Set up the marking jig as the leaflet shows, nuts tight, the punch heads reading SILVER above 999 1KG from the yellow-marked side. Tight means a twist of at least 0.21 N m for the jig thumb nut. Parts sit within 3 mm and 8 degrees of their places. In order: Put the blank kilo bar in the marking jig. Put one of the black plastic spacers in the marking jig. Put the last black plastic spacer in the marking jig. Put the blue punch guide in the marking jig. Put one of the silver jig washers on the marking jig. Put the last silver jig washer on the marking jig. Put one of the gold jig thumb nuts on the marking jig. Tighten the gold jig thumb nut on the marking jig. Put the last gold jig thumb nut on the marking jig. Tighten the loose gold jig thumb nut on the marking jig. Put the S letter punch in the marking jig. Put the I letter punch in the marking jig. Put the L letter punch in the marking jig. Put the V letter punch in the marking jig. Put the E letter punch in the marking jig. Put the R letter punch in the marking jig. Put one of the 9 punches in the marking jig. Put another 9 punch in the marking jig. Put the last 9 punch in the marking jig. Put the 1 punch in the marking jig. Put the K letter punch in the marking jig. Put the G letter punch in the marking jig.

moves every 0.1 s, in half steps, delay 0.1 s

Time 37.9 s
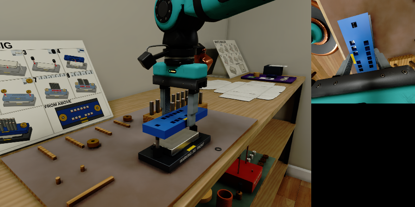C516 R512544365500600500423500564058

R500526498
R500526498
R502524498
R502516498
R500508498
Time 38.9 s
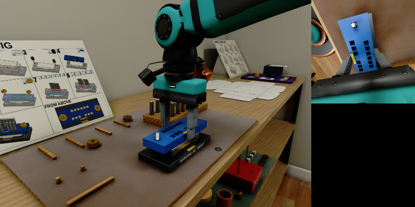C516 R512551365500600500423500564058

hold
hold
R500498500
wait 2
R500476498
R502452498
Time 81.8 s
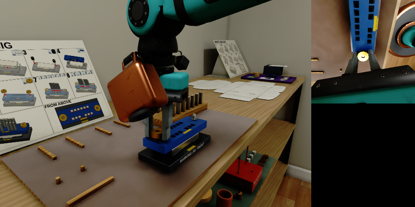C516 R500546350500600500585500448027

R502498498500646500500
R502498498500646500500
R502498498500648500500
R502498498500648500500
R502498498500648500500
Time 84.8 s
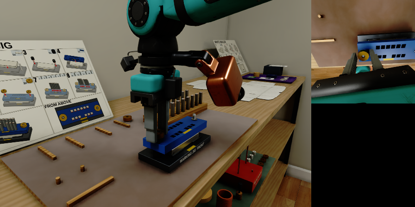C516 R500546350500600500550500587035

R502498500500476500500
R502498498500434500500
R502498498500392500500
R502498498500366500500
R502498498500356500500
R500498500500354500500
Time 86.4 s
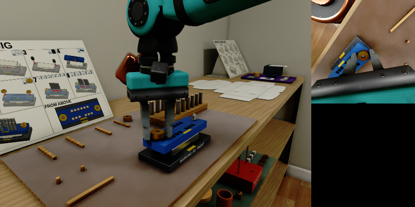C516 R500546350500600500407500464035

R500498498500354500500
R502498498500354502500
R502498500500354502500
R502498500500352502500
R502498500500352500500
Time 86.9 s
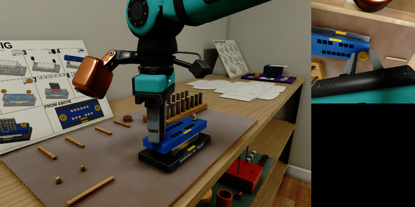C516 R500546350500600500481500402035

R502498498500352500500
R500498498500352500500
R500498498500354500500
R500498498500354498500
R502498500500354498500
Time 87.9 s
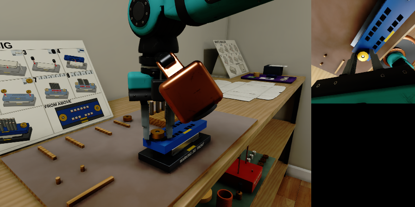C516 R500546350499600500597501525035

R500498498500474498500
hold
hold
hold
R502498500500500500465
hold
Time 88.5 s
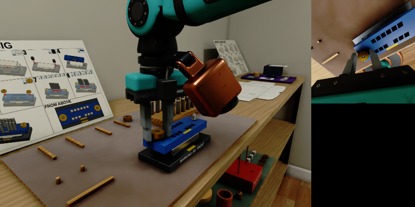C516 R500546350500600500586500550035

hold
hold
R502498498500522500500
R502498498500564500500
R500498498500606500500
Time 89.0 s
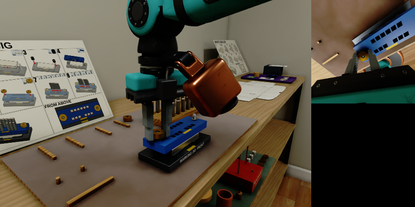C516 R500546350500600500589500546027

R500498498500632500500
R500498498500642500500
R502498498500646500500
R502498498500646500500
R502498498500648500500
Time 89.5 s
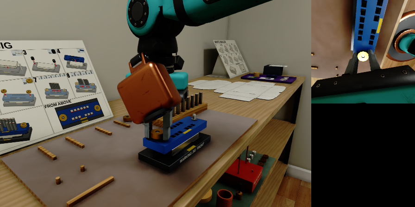C516 R500546350500600500592500460027

R502498498500648500500
R502498498500648500500
R500498498500648500500
R500498498500646500500
R500498498500646500500
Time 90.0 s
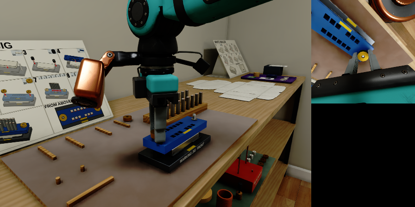C516 R500546350500600500515500401027

R502498498500646500500
R502498498500648500500
R502498498500648500500
R502498498500648500500
R502498498500648500500
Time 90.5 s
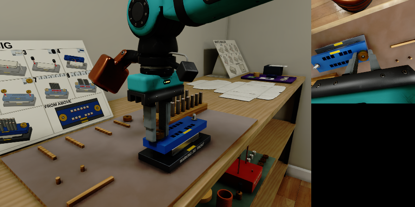C516 R500546350500600500425500434027

R502498498500648500500
R502498498500646500500
R502498498500646500500
R502498498500646500500
R502498498500648500500
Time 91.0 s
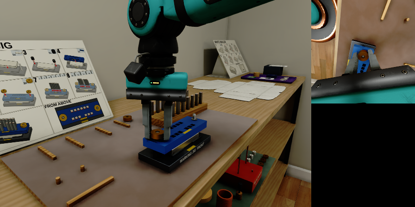C516 R500547350500600500404500528027

R502498498500648500500
R502498498500648500500
R502498498500648500500
R502498498500648500500
R502498498498648500500
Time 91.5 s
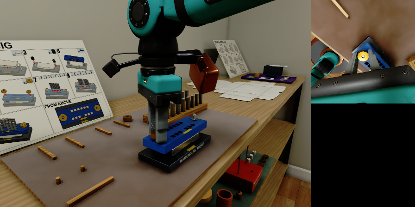C516 R500547350500600500473499596027

R502498498498644500500
R502498498498610500500
R500498498498566500500
hold
hold
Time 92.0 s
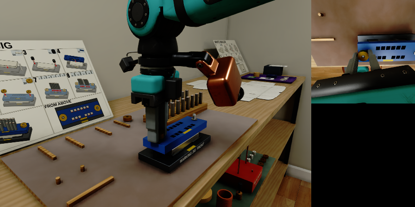C516 R500547350500600501548499588027

hold
hold
R502498498500500500510
R502498498500500500508
hold
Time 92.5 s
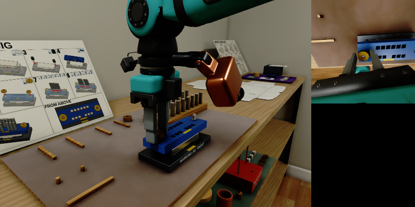C516 R500547350500600500549500587037

hold
R500498498500484502500
R500498498500440500500
R500498498500396500500
R502498500500364500500
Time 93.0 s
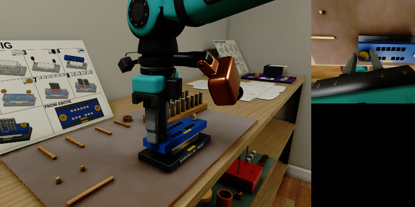C516 R500547350500600500536500593035

R502498500500352500500
R502498500500348500500
R500498498502346500500
R500498498502346500500
R502498498502346502500
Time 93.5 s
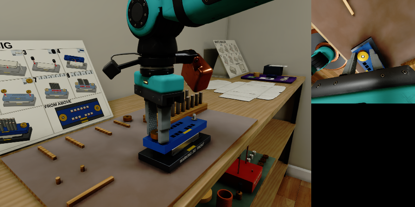C516 R500547351500600500440500580035

R502498498500348500500
R502498498500348500500
R500498498500348500500
R500498498500346502500
R502496498500346502500
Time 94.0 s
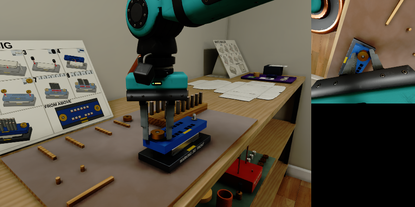C516 R500547350501600500401501489035

R502496498500346502500
R502498498500348502500
R502498500500348500500
R502498500500348500500
R502498500500346500500
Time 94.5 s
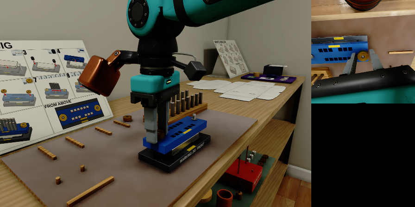C516 R500547350500600500460500408035

R500498498500346500500
R500498498500364500500
R500498498500408500500
R502498500500452500500
hold
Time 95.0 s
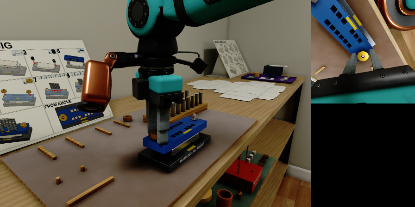C516 R500547350500600501547501412035

hold
hold
R500498498498500500465
hold
hold
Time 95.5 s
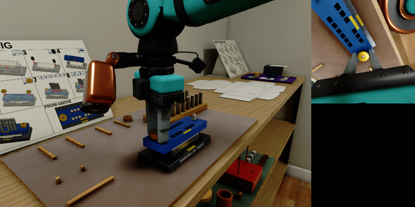C516 R500547351500600500550500414028

hold
R500498498500502500500
R500498498500524500500
R500498498500554500500
R500498498500580500500
R500498498500592500500
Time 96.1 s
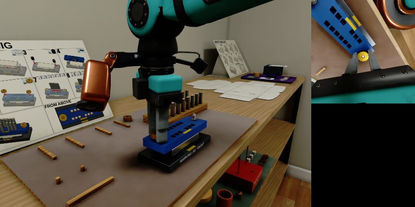C516 R500547350500600500537500407027

R500498498500594500500
R500498498500596500500
R500498498500596500500
R500498498502596500500
R500498498502596500500
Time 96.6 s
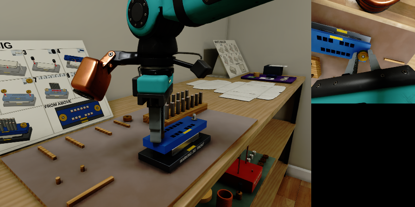C516 R500547350500600500473500404027

R500498498502596500500
R500498498502596500500
R500498498502596500500
R500498500502596500500
R500498500500596500500
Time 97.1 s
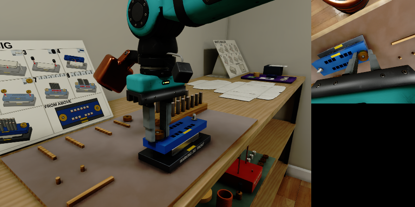C516 R500547350500600500420500440027

R500498500500596500500
R502498500500596500500
R502498498500596500500
R502498498502596500500
R502498498502596500500
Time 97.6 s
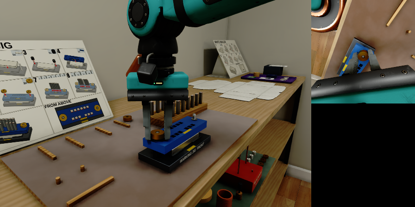C516 R500547350500600500400500501027

R502498498500596500500
R502498498500582500500
R502498500500564500500
R502498498500476500500
R502498498500456500500
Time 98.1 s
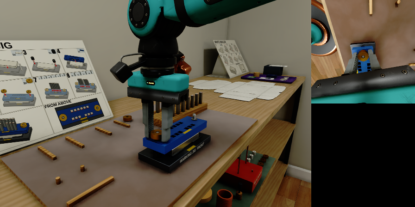C516 R500547350499600500416499554029

hold
hold
hold
R502498498500498500510
R502498498500498500508
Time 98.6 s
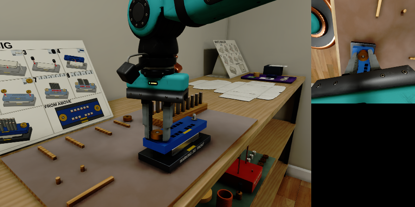C516 R500547350499600500406499534028

hold
R500498498
hold
hold
R500478498500500500503
R500456502500496500500
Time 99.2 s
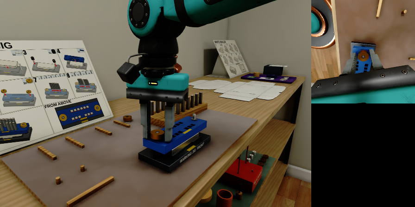C516 R500547350500600500406500534036

R492436521500474500500
R482430546502444500500
R469446578502410500500
R459466603502386500500
R454486620500372500500
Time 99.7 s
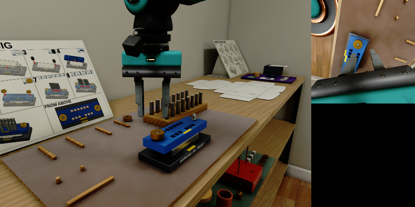C516 R497536358499600501400499504039

R451494628500366500500
R450498630500364500500
R450498630502364500500
R449498627502364500500
R449498627502364500500
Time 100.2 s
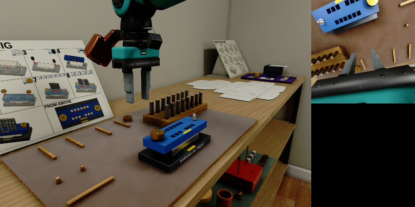C516 R487535383500600500436500423039

R449500627502362500500
R451504626500364500500
R457526615500366500500
R462550595500372500500
R475572563502390500500
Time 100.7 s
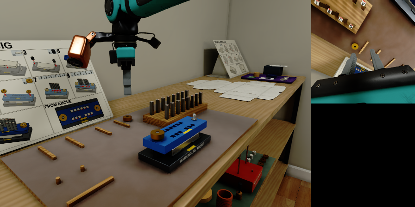C516 R477537407500600500523500403039

R486578534502414500500
R496568512502446500500
R500554502
R500534498
hold
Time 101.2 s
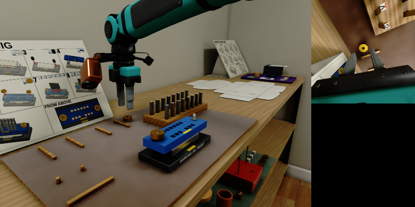C516 R475551414500600500565500424039

hold
hold
hold
R504516499
R506536499
R508548499
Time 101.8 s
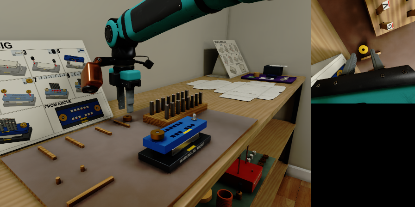C516 R475553414500600500565501424039

R504546499
R502530498
hold
hold
hold
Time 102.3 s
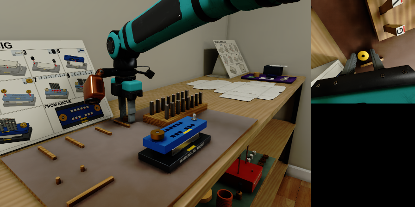C516 R475561414500600500565501424039

hold
R500498498500500500461
hold
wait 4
R500476498500498500500
R501450496500494500500
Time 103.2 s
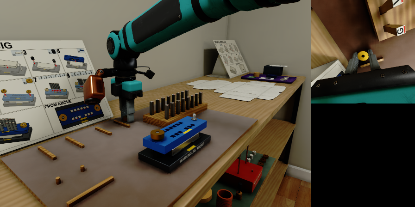C516 R475561414500600500565500424027

R501414496500482500500
R505388495500468500500
R521376483500454498500
R542380468500446498500
R572408445500444498500
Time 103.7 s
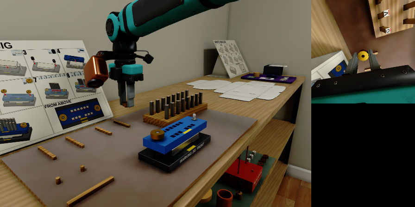C516 R476546414500600500575500434027

R597442427500442500500
R616474414500442500500
R624488409500442500500
R625496407500442498500
R624496409498442498500
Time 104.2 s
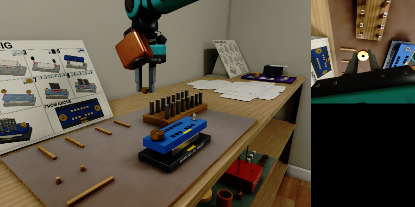C516 R494534401499600501595501469027

R622498411498444498500
R618500414498446498500
R601512425500452498500
R581524438500458498500
R551536462500468498500
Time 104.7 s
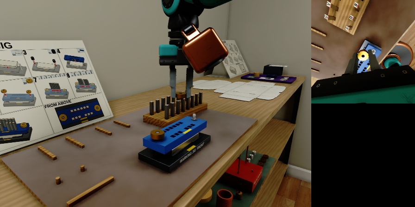C516 R517535384500600500600500507027

R528538478500478498500
R510528491500488500500
R503516496500494500500
hold
hold
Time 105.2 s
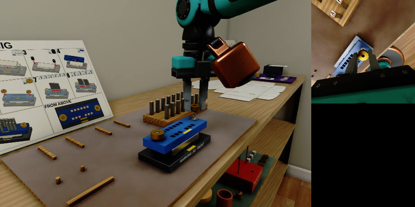C516 R523541379500600500598500522027

hold
R502500498
R502502500
R502506500
R500508500
R500510498
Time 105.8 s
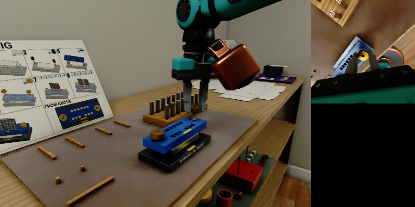C516 R524542379500600500597500522027

R500510498
R500512498
R500512498
hold
hold
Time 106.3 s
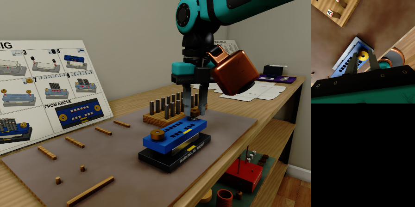C516 R523545379500600500597500522027

hold
R502498498500544500500
R502498498500590500500
R502498498500628500500
R502498498500642500500
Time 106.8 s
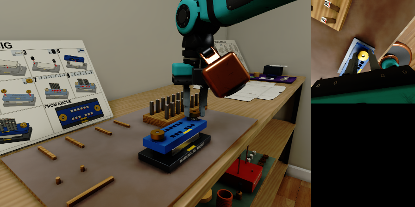C516 R523545379500600500600500496027

R502498498500646500500
R502498498500648500500
R502498498500648500500
R502498500500648500500
R502498500500648500500
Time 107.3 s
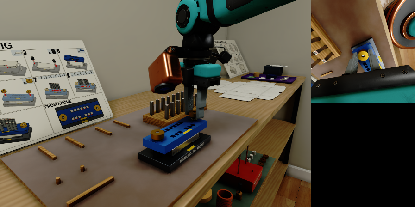C516 R523545379500600500552500414027

R502498500500648500500
R502498500500648500500
R502498500502648500500
R502498500502650500500
R502498500502650500500
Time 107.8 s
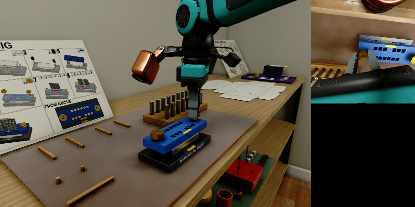C516 R523545379500600500456500410027

R502498500500648500500
R502498500500648500500
R502498500500648500500
R502498498500648498500
R502498498500648498500
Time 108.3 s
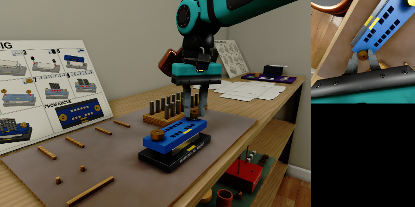C516 R523545379500600499400499490027

R502498498500648498500
R502498498500648498500
R502498498500648498500
R502498498500646498500
R502498498500646500500
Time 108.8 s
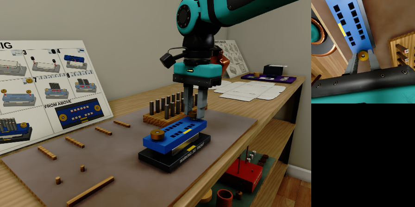C516 R523545379500600500439500579027

R502498498500646500500
R502498498498648500500
R502498498498648500500
R502498498498648500500
R502498498498628500500
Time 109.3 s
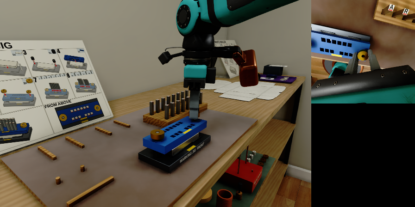C516 R523545379500600501534500594027

R502498498498584500500
R502498498498542500500
hold
hold
hold
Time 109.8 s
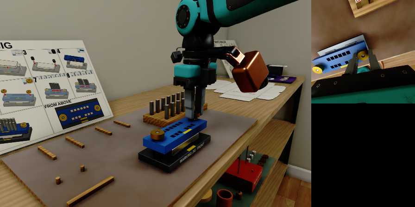C516 R523545379500600500573500568027

R500498498500500500500
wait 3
R502498498500500500510
R502498498500500500508
hold
hold
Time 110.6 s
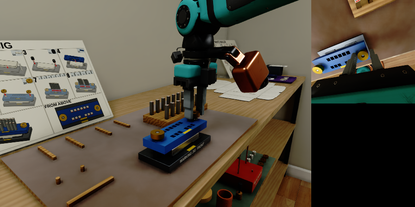C516 R524545379500600500574500568035

R500498498500498500500
R500498498500468500500
R500498498500424500500
R500498498500384500500
R500498498500362500500
R502498498500354500500
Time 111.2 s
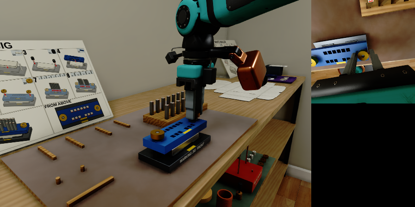C516 R523545379500600500550500587035

R502498498502352500500
R502498498502352500500
R500498498502354500500
R500498498500354500500
R500498498500354500500
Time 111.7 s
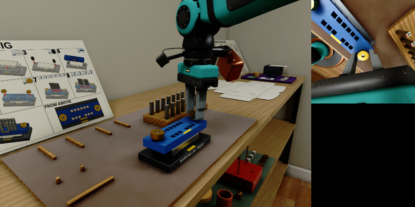C516 R524545379500600500454500589035

R500498498500352500500
R500496498500352502500
R500496498500352502500
R500498498500352502500
R502498498502354502500
